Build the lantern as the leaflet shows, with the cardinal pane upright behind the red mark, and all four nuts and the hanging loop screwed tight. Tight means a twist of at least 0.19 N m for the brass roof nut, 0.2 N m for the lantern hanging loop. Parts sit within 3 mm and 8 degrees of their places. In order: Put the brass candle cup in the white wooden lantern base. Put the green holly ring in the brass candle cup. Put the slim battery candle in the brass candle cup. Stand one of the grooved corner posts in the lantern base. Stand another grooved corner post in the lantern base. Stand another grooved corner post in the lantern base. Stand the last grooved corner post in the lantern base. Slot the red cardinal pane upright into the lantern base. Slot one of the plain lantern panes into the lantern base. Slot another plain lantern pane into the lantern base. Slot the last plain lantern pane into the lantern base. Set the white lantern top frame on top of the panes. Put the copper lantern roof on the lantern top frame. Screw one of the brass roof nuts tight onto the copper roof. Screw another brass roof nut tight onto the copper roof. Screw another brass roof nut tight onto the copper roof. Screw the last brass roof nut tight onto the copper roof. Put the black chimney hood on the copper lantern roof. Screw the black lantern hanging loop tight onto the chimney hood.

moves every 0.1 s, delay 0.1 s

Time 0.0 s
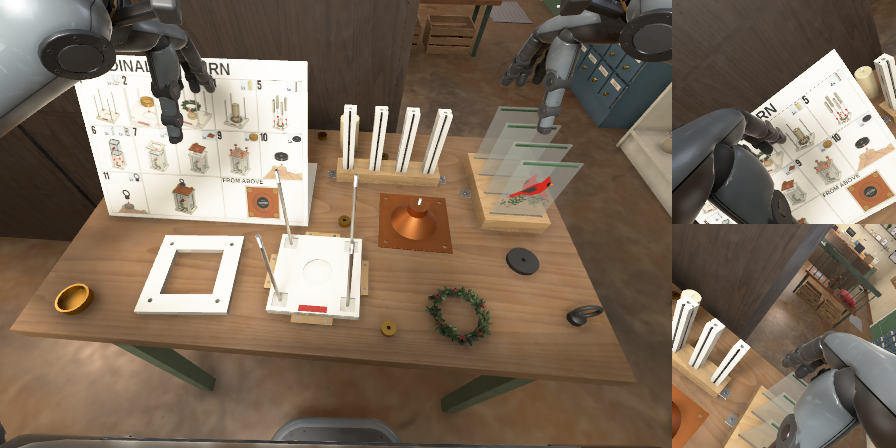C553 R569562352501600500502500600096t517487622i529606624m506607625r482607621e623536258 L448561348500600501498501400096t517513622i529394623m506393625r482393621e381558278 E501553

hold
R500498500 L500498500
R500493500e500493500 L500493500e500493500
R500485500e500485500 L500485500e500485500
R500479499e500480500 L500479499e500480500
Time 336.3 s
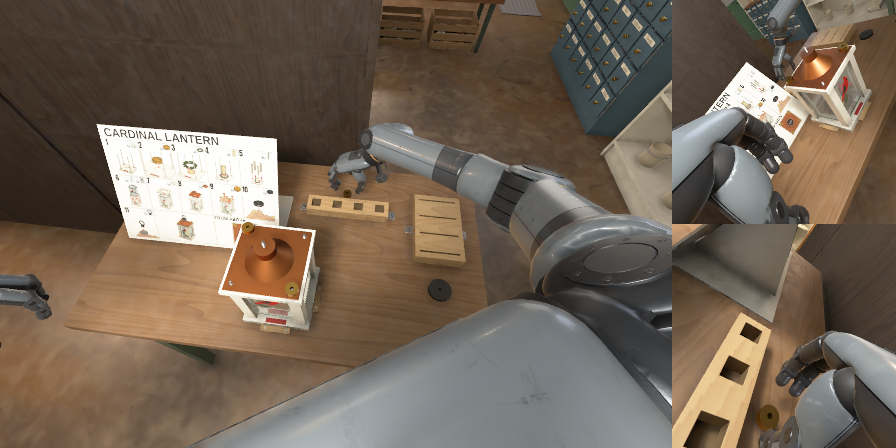C558 R509676395501600500406501533047t517515623i526579624m506579625r487540567e568591317 L390607279499600500439499421044t517484623i526423625m506423625r487460566e386529181 E477557

R500500500
R500501500t500504500i500497500m500497500
R500507500t500506500i500495500m500495500
R500512500m500495500
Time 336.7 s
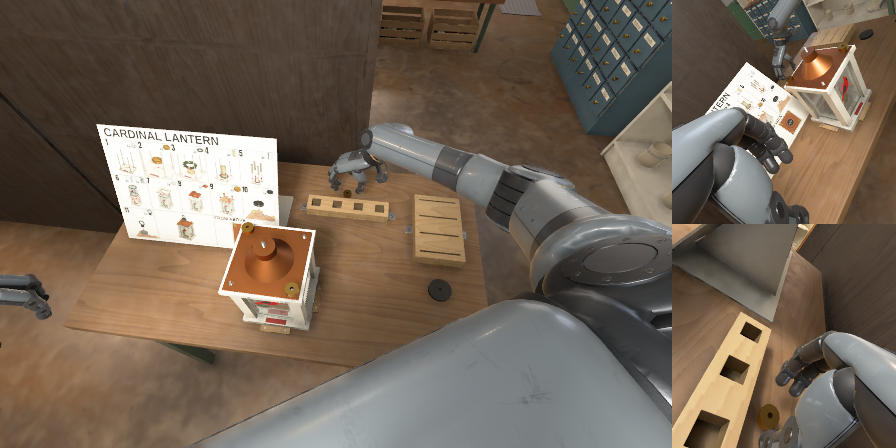C558 R510677395501600500406501533044t517517623i526578624m506577625r487540567e567592317 L390607278499600500439499421044t517484623i526423625m506423625r487460566e386529181 E477557

R500514500t500504500i500496500m500495500
R500513500t500503500i500496500m500495500
R499508500t500503500i500496500m500495500
Rt500503500i500496500m500495500
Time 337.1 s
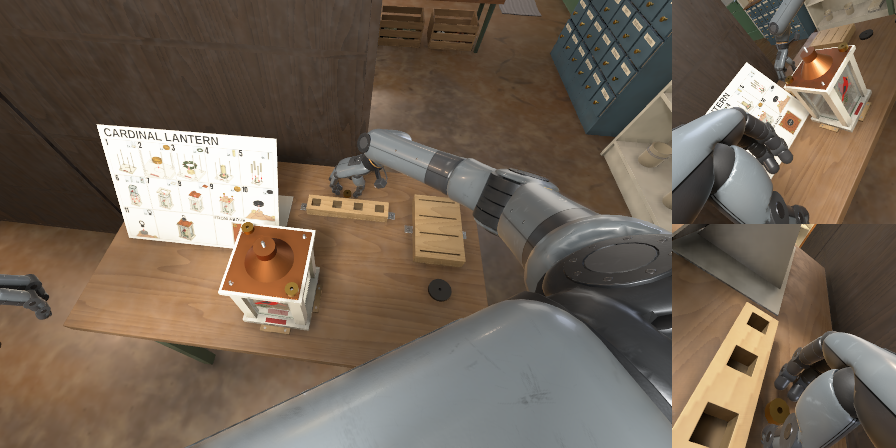C558 R509683395501600500406501533032t517522623i526571624m506570625r487540567e563593317 L390607278499600500439499421044t517484623i526423625m506423625r487460566e386529181 E477557

Rt500503500i500496500m500495500
Rt500504500i500496500m500495500
Ri500496500m500495500
Rt500504500i500496500m500495500
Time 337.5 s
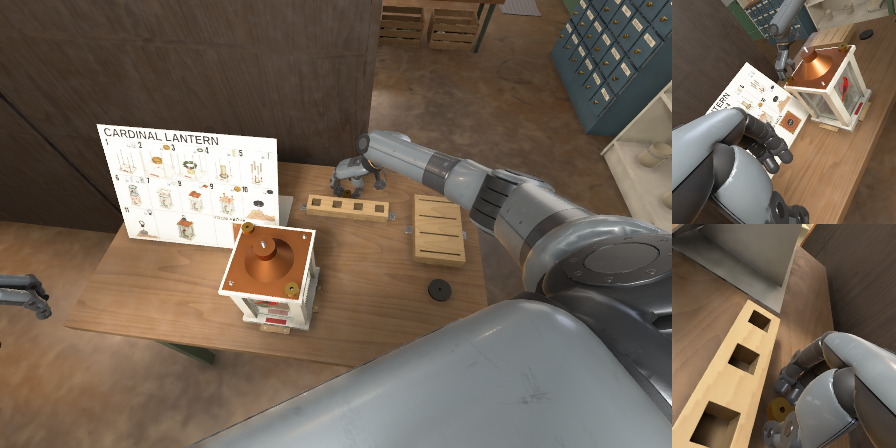C558 R509682395501600500406500533023t517526623i525567624m506564625r487540567e563593317 L390607278499600500439499421044t517484623i526423625m506423625r487460566e386529181 E477557

Rt500504500i500496500m500495500
Rt500499500i500496500m500499500
Ri500496500
Ri500496500m500501499
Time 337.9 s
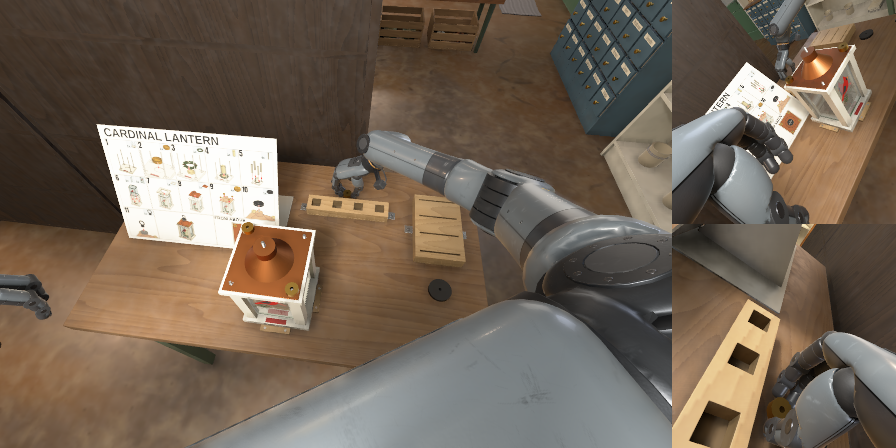C558 R509682395501600500406501533020t517526624i525562624m506562625r487540567e563593317 L390607278499600500439499421044t517484623i526423625m506423625r487460566e386529181 E477557

Ri500496500
Rt500503500i500500499m500498500
Rt500508498i500499499m500496499r500500499
Rr500500497
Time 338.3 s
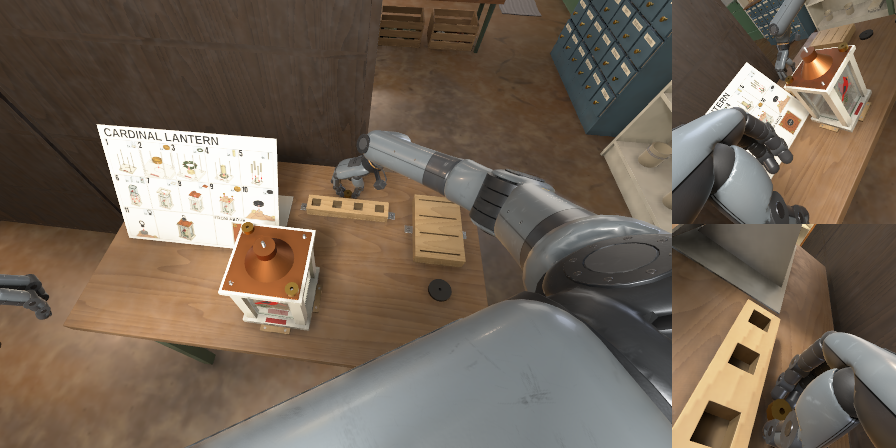C558 R509683395501600500406501533019t517526624i525561624m506562625r487540567e563593317 L390607278499600500439499421044t517484623i526423625m506423625r487460566e386529181 E477557

Rt501508499i500498500
Rt501508498i500497499m500495498r500500497
Ri500496499r500500497
Rt500509498i500496499m500494498r500500497
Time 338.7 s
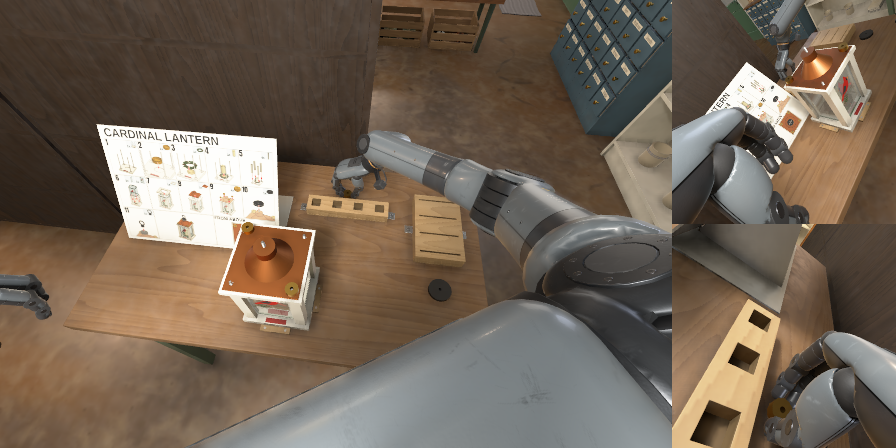C558 R509683395501600500406501533017t517528623i525561624m506562625r487540563e563593317 L390607278499600500439499421044t517484623i526423625m506423625r487460566e386529181 E477557

Rr500500497
Ri500496499r500500497
hold
R501498499t501510498i500496499r500501497
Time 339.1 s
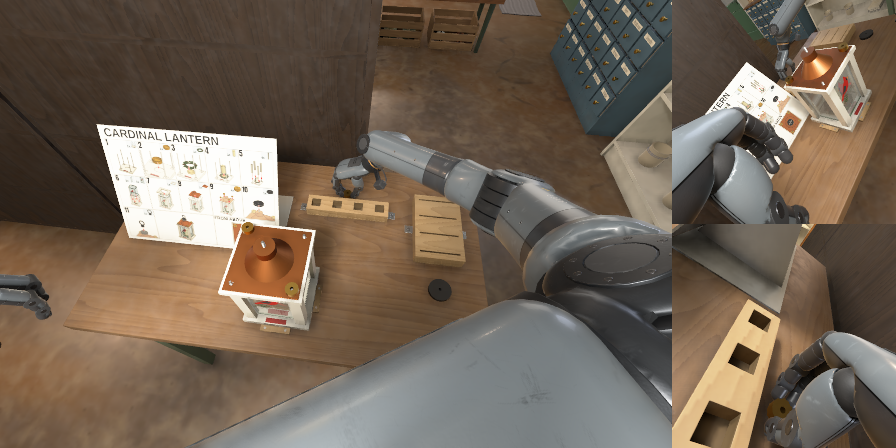C558 R509683395501600500406501533017t517528623i525560624m506562625r487540559e563593317 L390607278499600500439499421044t517484623i526423625m506423625r487460566e386529181 E477557

R500487498500498500500
R499474496500496500500m500493498
R496461489500488501500m500493497r500501499
R493453480500480501500t501511497i500495498r500502499e525481503
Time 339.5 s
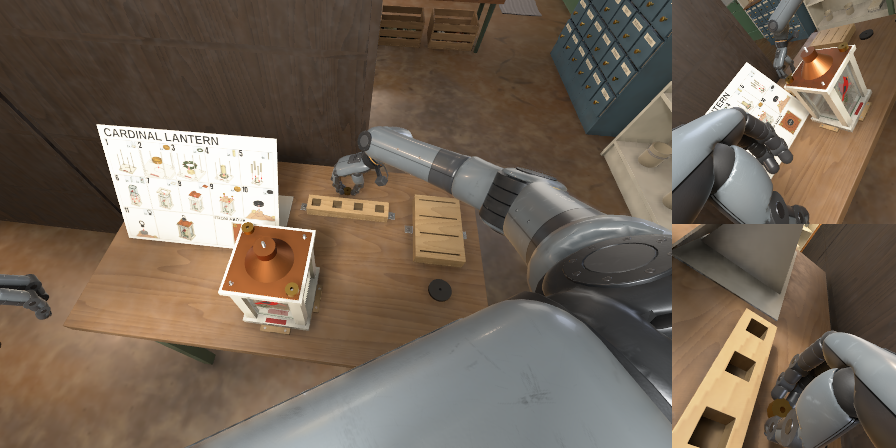C558 R509675393501600500404501528016t517528623i525560624m506561625r487541557e570590317 L390607278499600500439499421044t517484623i526423625m506423625r487460566e386529181 E477557

R491451474500474500500t501513497m500493497e521479505
R489453471500471500500m500493497e513481506
R488454471499470500500
R488455471499470500500
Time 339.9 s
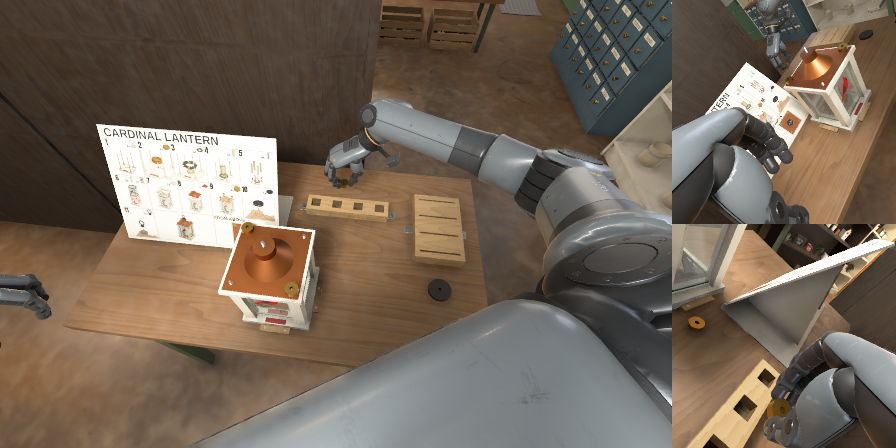C558 R504654382500600502401500489016t517528624i525560624m506561625r486543556e577582319 L390607279499600500439499421044t517484623i526423625m506423625r487460566e386529181 E477557

R489456471499469500500
R489456471499469500500
R489459471499469500500
R488465470499469500500
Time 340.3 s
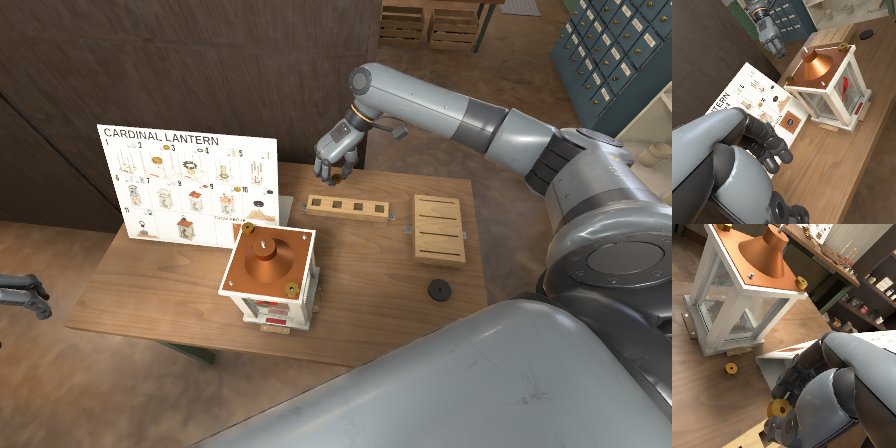C558 R499636370500600502415501447016t517528624i525560624m506561625r486543556e577576322 L390607278499600500439499421044t517484623i526423625m506423625r487460566e386529181 E477557

R488474470499469500500
R488483470499470500500
R488491470498470499500e482497509
R488496471499469499500e480498509
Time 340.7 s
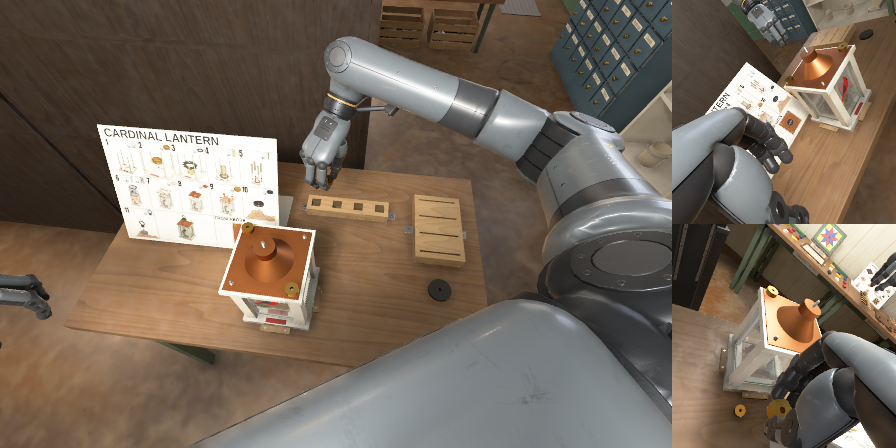C558 R495626357499600501447501415016t517528624i525560624m506561625r486543556e572574325 L390607278499600500439499421044t517484623i526423625m506423625r487460566e386529181 E477557

R488499471499469500500e480501507
R488501470499470500500
R489501470500470500500
R489501471500470500500e481491508
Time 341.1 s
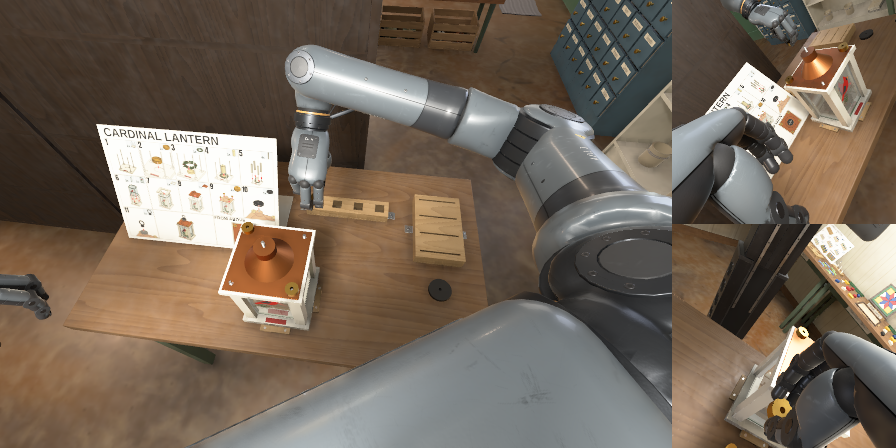C558 R489626342499600500497500400016t517528624i525560624m506561625r486543556e563575328 L390607278499600500439499421044t517484623i526423625m506423625r487460566e386529181 E477557

R490502472500472500500e481481511
R491503476500476500500e482480510
R494506482499482500500e485486507
R496508488499488500500e489493504
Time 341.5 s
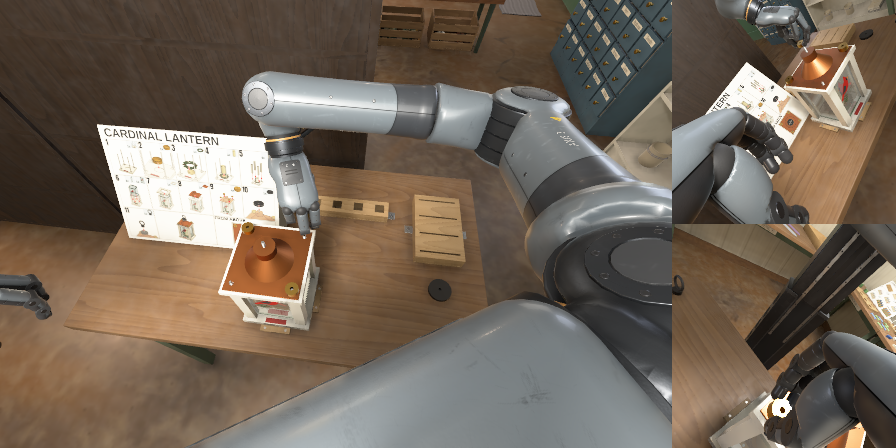C558 R485628332499600500532500405016t517528624i525560624m506561625r486543556e556568332 L390607279499600500439499421044t517484623i526423625m506423625r487460566e386529181 E477557

R499505495500494500500e494500501
Re498501500
R501500500
hold
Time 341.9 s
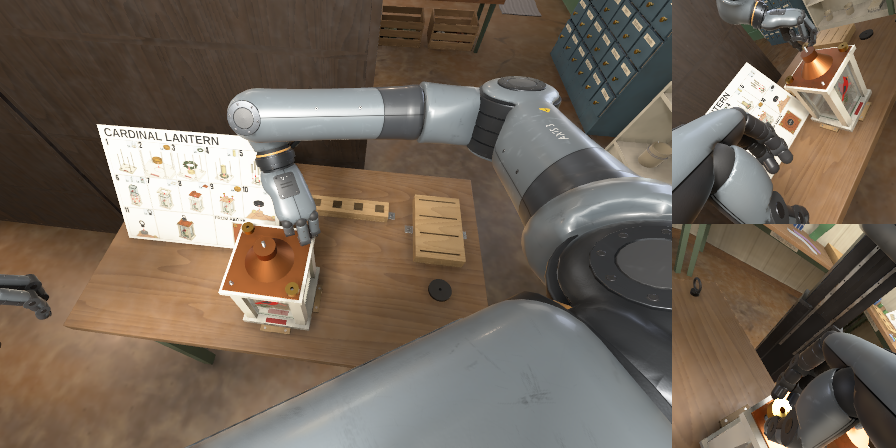C558 R484629331499600500537500407016t517528624i525560624m506561625r486543556e555567332 L390607278499600500439499421044t517484623i526423625m506423625r487460566e386529181 E477557

hold
R499501500500501500500
R500503500
R500504500
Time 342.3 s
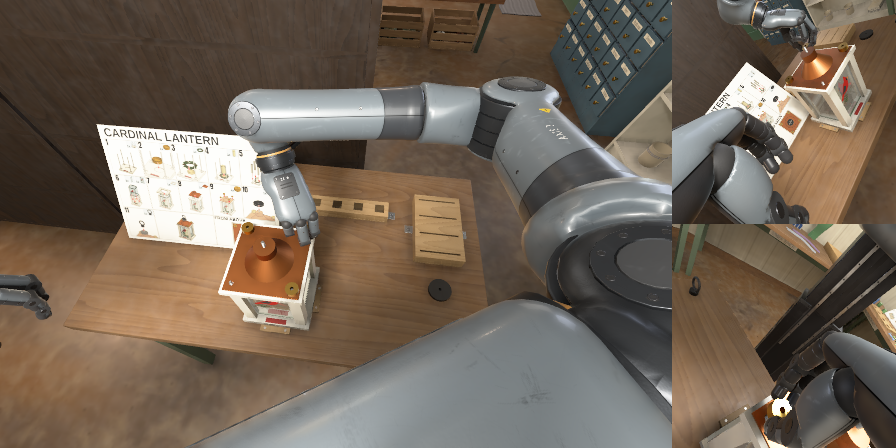C558 R484630331499600500537500407016t517528624i525560624m506561625r486543556e555568332 L390607278499600500439499421044t517484623i526423625m506423625r487460566e386529181 E477557

R500505500
R500506500
R500506500
R500504499
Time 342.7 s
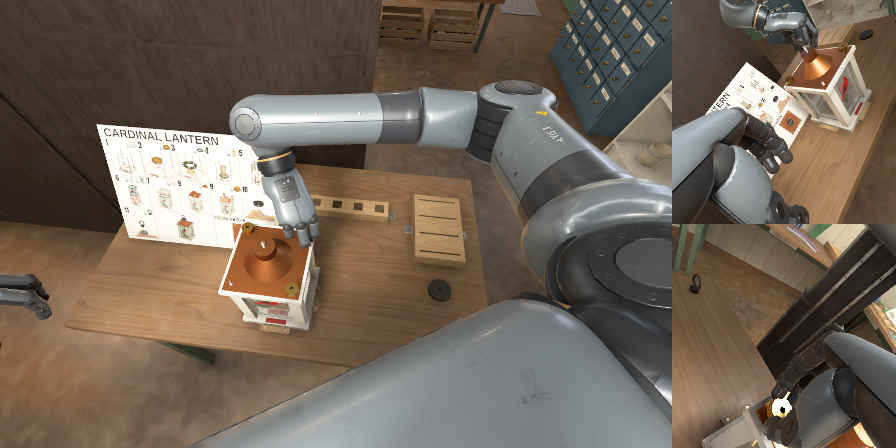C558 R484632331499600499537500407016t517528624i525560624m506561625r486543556e554569332 L390607278499600500439499421044t517484623i526423625m506423625r487460566e386529181 E477557

hold
hold
R500501500500504500500t500514496i500495499m500491496
R500501500500510500500t501515496
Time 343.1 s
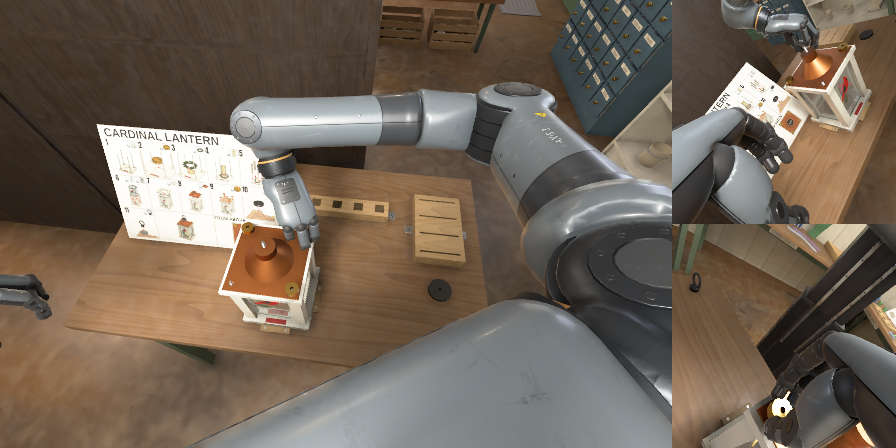C558 R484632330499600500534500406016t517528624i525560624m506561625r486543556e555569331 L390607278499600500439499421044t517484623i526423625m506423625r487460566e386529181 E477557

R500500500500520500500i500494499
R500501500500530500500
R499501500500541500500t501512497i500495499e531500493
R499501500500550500500t501514496i500495498
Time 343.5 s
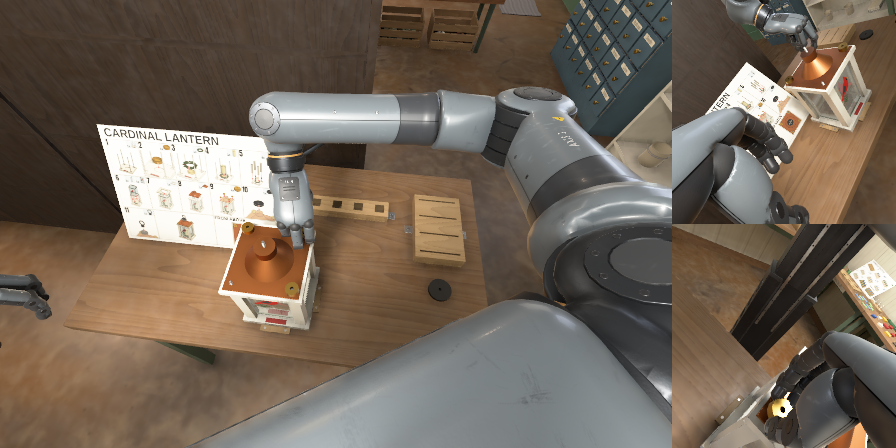C558 R484632330500600500492500400016t516529624i525560625m506561624r486543556e564570330 L390607278499600500439499421044t517484623i526423625m506423625r487460566e386529181 E477557

R499501500500554500500
R499501501500554500500e545492483
R499501501500553501500
R499502502500553501500 L499500500
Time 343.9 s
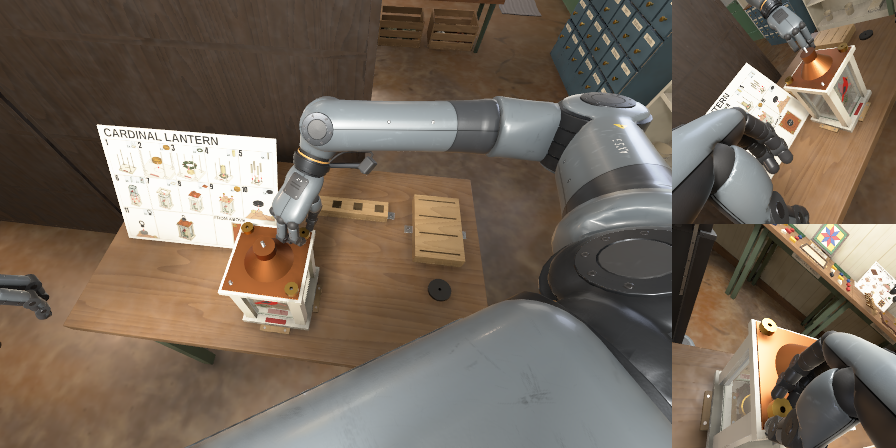C558 R483633331501600501417501444015t516529623i525561624m506561624r486543556e582567323 L390607279499600500439500421044t517484623i526423625m506423625r487460566e386529181 E477557

R499502502500551500500
R499501502500548500500e525510478 L500500501
R499501502500547501500
R499501502501547501500
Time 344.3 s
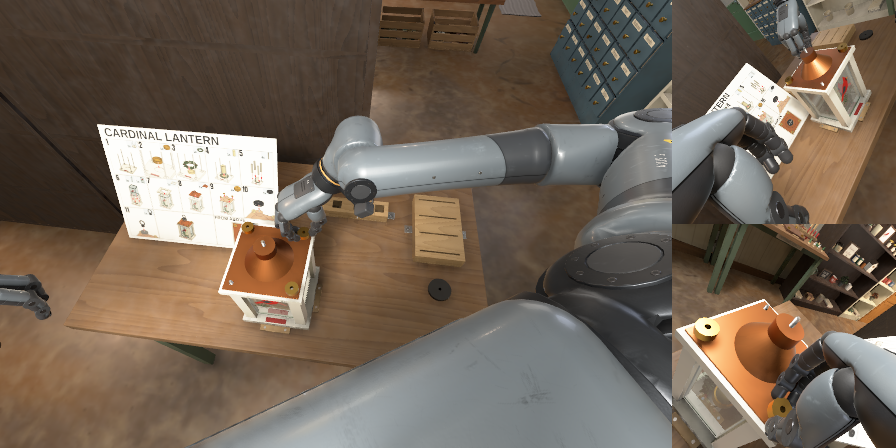C558 R483633331501600499400501505015t516529623i525560624m506561624r486543556e593570314 L390607279499600500439500421044t517484623i526423625m506423625r487460566e386529181 E477557

R499501502501548501500e504541475
R500501502501551500500t502515496i500494499
R500501502501554500500
R500501502501555500500
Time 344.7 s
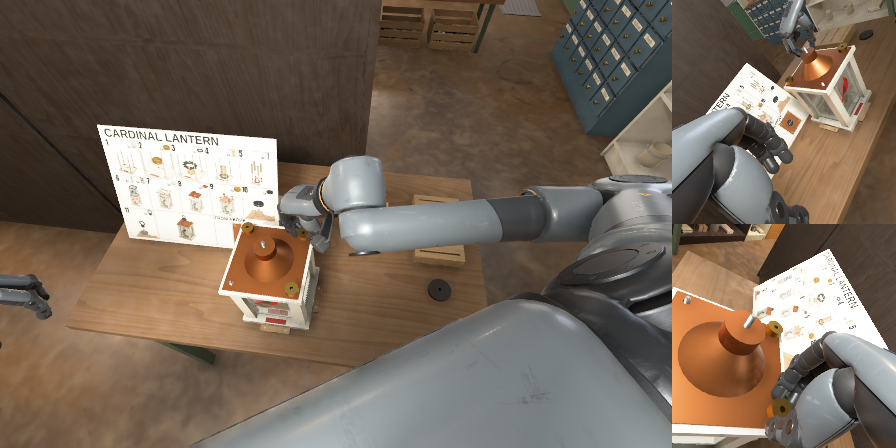C558 R483633331500600499430501571015t516528623i525560624m506561624r486543556e590589304 L390607279499600500439499421044t517484623i526423625m506423625r487460566e386529181 E477557

R500501502501551500500e461544490
R501501502501542499500
R501501501501530499500
R500501501500515499500
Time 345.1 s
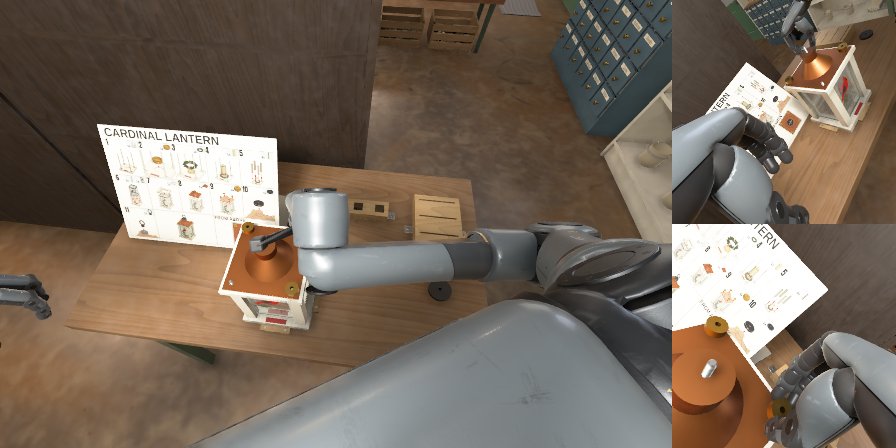C558 R484633331500600500485500599015t516528623i525560625m506561624r486543556e576604300 L390607279499600500439499421044t517484623i526423625m506423625r487460566e386529181 E477557

R501501501500504499500
hold
hold
R500501500500498499500t501509498i500497499m500495498
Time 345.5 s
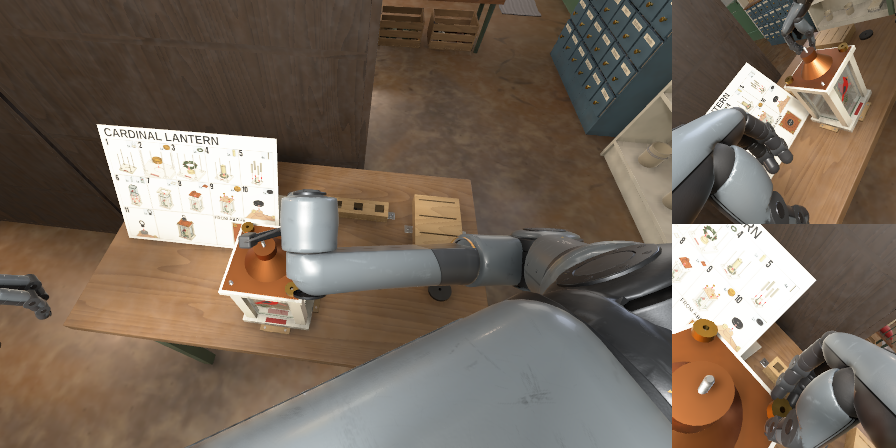C558 R484633331500600500489500599015t516528623i525560625m506560624r486543556e575605300 L390607279499600500439499421044t517484623i526423625m506423625r487460566e386529181 E477557

R501500500500493499500t500501500i500499500m500499500
R501497500500480500500t500499500i500501500m500501500
R501494499500466500500t500498500i500502500m500502500e532472508
R501494499500455500500t499498500i500502500e539460510
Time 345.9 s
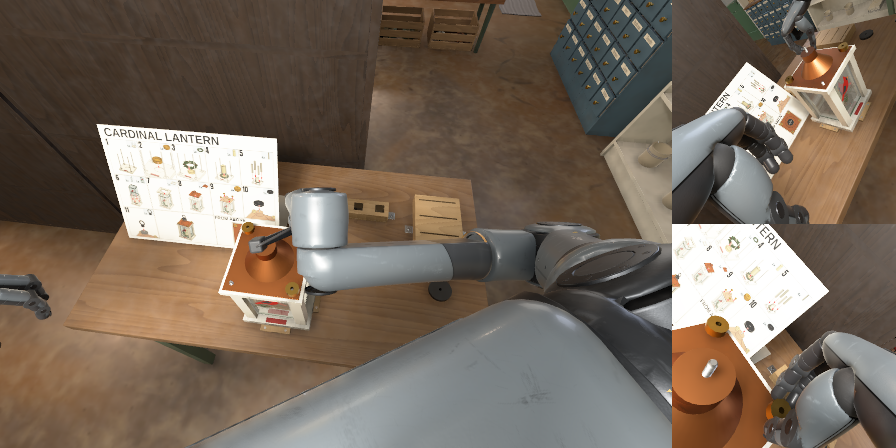C558 R484632331501600500461500592020t517526624i525562625m506562625r486543556e583598302 L390607278499600500439500421044t517484623i526423625m506423625r487460566e387529181 E477557

R501495499500449500500t499498500i500502500m500503500e537453511
R501497499499447501500t500495500i501508500m500507500r500499503
R500498499499447501500t500497500i501508499r500499505
R500498500499449501500t501499500i501507499r500499505
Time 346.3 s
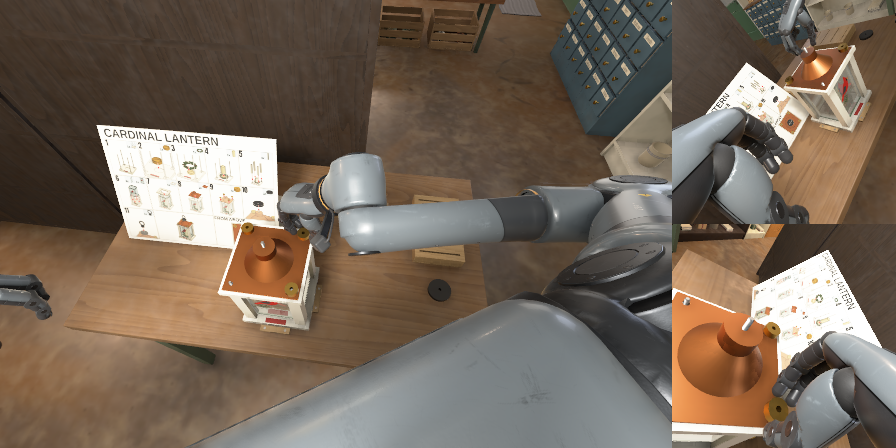C558 R484631330502600501408501538030t516522624i525569625m506568625r487542559e594578308 L390607279499600500439499421044t517484623i526423625m506423625r487460566e386529181 E477557

R500499501499452501500i500502500r500499505
R500499502499453501500r500499505
R500499501500453501500t500501500r500499504
R500498500499452501500i500499500r500499503
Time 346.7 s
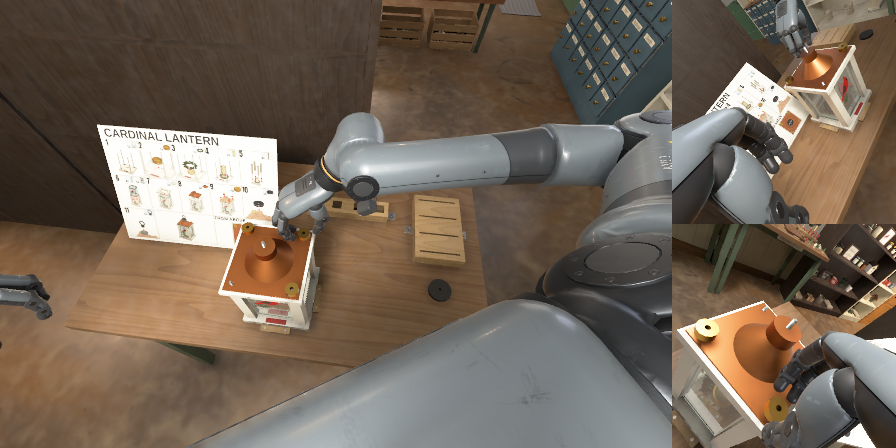C558 R484631331501600501405501469031t517523624i526571625m506570625r487541565e590566318 L390607278499600500439499421044t517484623i526423625m506423625r487460566e386529181 E477557

R500498499499449500500r500499502
R499498499499446500500
R499499500499445500500
R499499500499446500500
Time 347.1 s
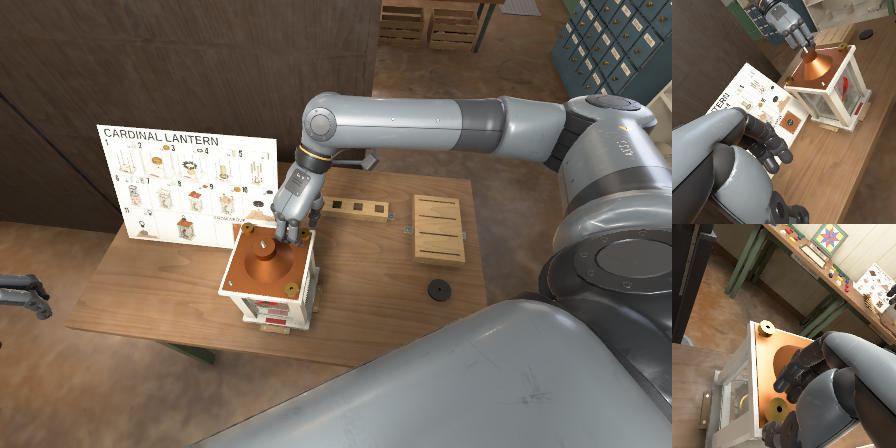C558 R484631331500600501454500411030t517523624i526570625m506570625r487540567e574569326 L390607278499600500439499421044t517484623i526423625m506423625r487460566e386529181 E477557

R499499500500446500500
R500499500500450499500
R500499500500457499500
R500499500500470499500
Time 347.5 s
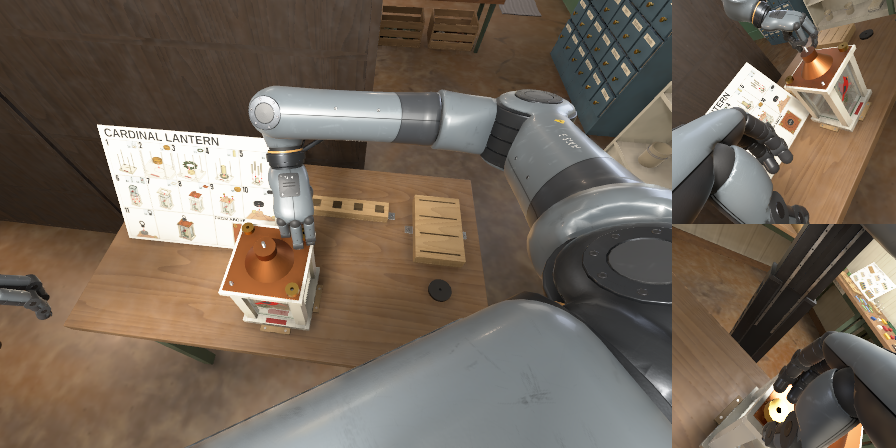C558 R484630331499600500524500403030t517524624i526570625m506570625r487540567e557571331 L390607278499600500439499421044t517484623i526423625m506423625r487460566e386529181 E477557

R500500499500485499500
hold
R501500500
hold
